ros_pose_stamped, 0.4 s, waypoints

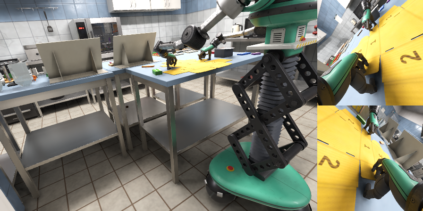R 618 -175 861, 15 15 -98, 33 92 19, 25, tips 16 19 106, 16 76 108, 6 43 74, -10 40 66, -22 39 60. L 617 162 862, 15 -17 -97, -32 93 -21, 26, tips 17 -19 106, 16 -76 107, 6 -44 74, -10 -40 66, -21 -39 60. Base. Camera -402 911 1117, 79 -46 -40, -54 -84 -9
right_pose: {position: {x: 0.6178, y: -0.1747, z: 0.8607}, orientation: {x: 0.175, y: 0.979, z: 0.086, w: 0.062}}
right_gripper: {position: 0.0255}
right_thumb: {thumb_x: 0.0162, thumb_y: 0.0195, thumb_z: 0.1060}
right_index: {index_x: 0.0160, index_y: 0.0765, index_z: 0.1080}
right_middle: {middle_x: 0.0062, middle_y: 0.0435, middle_z: 0.0741}
right_ring: {ring_x: -0.0099, ring_y: 0.0400, ring_z: 0.0662}
right_little: {little_x: -0.0217, little_y: 0.0392, little_z: 0.0597}
left_pose: {position: {x: 0.6171, y: 0.1623, z: 0.8616}, orientation: {x: -0.168, y: 0.979, z: -0.096, w: 0.061}}
left_gripper: {position: 0.0261}
left_thumb: {thumb_x: 0.0166, thumb_y: -0.0187, thumb_z: 0.1061}
left_index: {index_x: 0.0162, index_y: -0.0759, index_z: 0.1073}
left_middle: {middle_x: 0.0060, middle_y: -0.0436, middle_z: 0.0742}
left_ring: {ring_x: -0.0098, ring_y: -0.0402, ring_z: 0.0661}
left_little: {little_x: -0.0213, little_y: -0.0391, little_z: 0.0596}
base: {forward: 0.0000, left: 0.0000, turn_left: 0.000}

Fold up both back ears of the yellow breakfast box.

right_pose: {position: {x: 0.6182, y: -0.1719, z: 0.8576}, orientation: {x: 0.175, y: 0.979, z: 0.087, w: 0.062}}
right_gripper: {position: 0.0285}
right_thumb: {thumb_x: 0.0161, thumb_y: 0.0162, thumb_z: 0.1071}
right_index: {index_x: 0.0159, index_y: 0.0761, index_z: 0.1081}
right_middle: {middle_x: 0.0063, middle_y: 0.0435, middle_z: 0.0742}
right_little: {little_x: -0.0215, little_y: 0.0392, little_z: 0.0597}
left_pose: {position: {x: 0.6177, y: 0.1605, z: 0.8592}, orientation: {x: -0.168, y: 0.979, z: -0.095, w: 0.060}}
left_gripper: {position: 0.0273}
left_thumb: {thumb_x: 0.0157, thumb_y: -0.0160, thumb_z: 0.1062}
left_index: {index_x: 0.0160, index_y: -0.0760, index_z: 0.1073}
left_middle: {middle_x: 0.0060, middle_y: -0.0437, middle_z: 0.0743}
left_little: {little_x: -0.0211, little_y: -0.0392, little_z: 0.0597}
base: {forward: 0.0000, left: 0.0001, turn_left: 0.000}
